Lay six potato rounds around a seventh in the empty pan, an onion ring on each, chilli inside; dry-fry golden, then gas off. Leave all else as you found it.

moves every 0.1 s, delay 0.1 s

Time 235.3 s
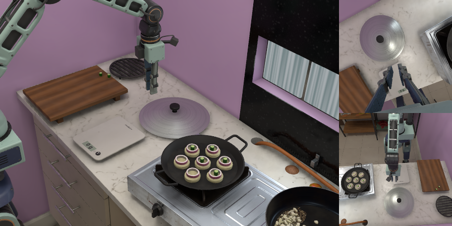C534 R487721611502600502550501413020e418614566

R474500546501488500500
R474500545501489500500
R474500546501489499500
R474500545501488499500
R474500547501488500500
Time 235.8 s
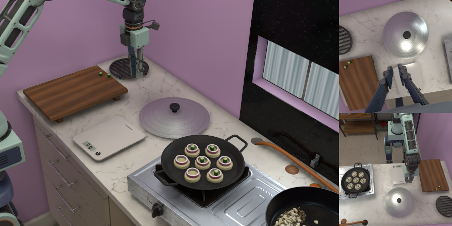C534 R472721637503600503568500426020e414615576

R474500546501488500500
R474501545501489500500
R473502546501489499500
R474504545501489499500
R475507545501490500500
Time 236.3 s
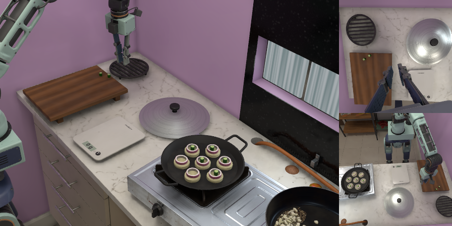C534 R458721662503600505582500443020e411622588

R475511545501490500500
R476517543501491499500
R477522541501491499500
R480530536501492500500
R484537528501493500500
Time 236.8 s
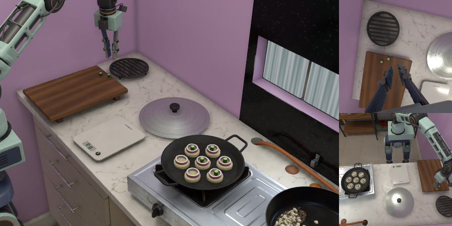C534 R445730686502600506591500459020e408636603

R490536518
R495531510501498499500
R499520503
R499513501
R500506500
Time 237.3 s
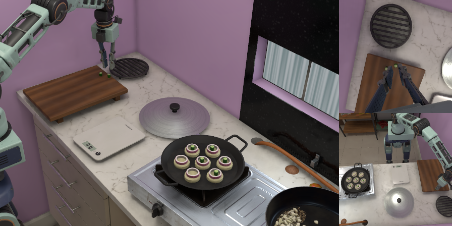C534 R441746693503600506593500464020e407649611

hold
hold
hold
hold
R500507500500500500505
R500514501
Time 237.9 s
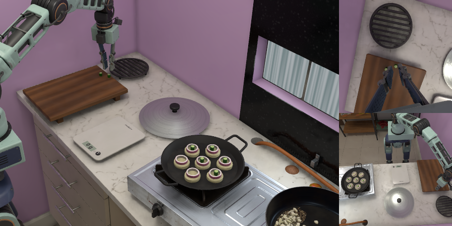C534 R441747693503600506593500464020e407650611

R500517501
R500514501
R500510500
R500506500
hold
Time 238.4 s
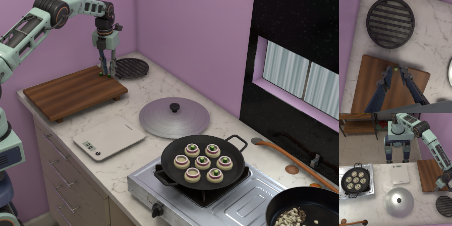C534 R441754693503600506593500464025e407654613

hold
R500500500500500500488
hold
hold
hold
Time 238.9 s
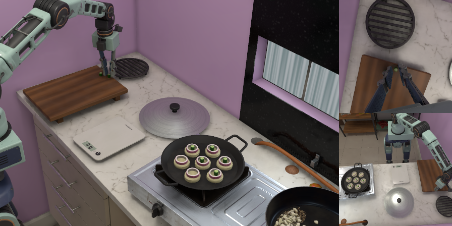C534 R441755693503600506593500464017e407654613

hold
hold
R500491500
R500482500
R500479499
R500483499
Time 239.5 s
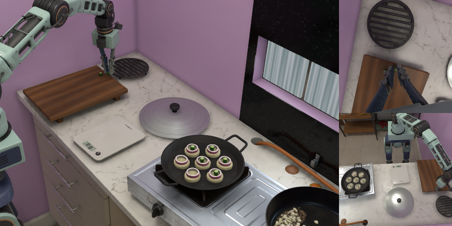C534 R441751693503600507593500464013e407652612

R501491500
hold
R500500500
hold
hold
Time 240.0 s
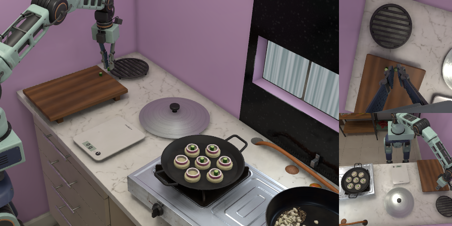C534 R441746693503600506593500464013e407650611

hold
R500489499500501500500
R502476496500503500500
R506465489500505500500
R510462480500507500500
R514465469500508501500e506464474
